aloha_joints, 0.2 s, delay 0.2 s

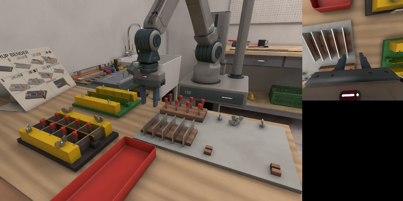R joints 20 27 7 110 -5 43 -7, 518 -119 103, 0 -1 -100, -6 -100 1, 41. Torso joints 504. Base. Camera 1043 167 371, -81 -43 -40, -46 89 -3
[0.347, 0.475, 0.120, 1.915, -0.094, 0.758, -0.116, 0.37, 0.504, 0.000, 0.000, 0.000]

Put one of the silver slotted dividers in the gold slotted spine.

[0.301, 0.533, 0.128, 1.907, -0.109, 0.709, -0.092, 0.37, 0.504, 0.000, 0.000, 0.000]
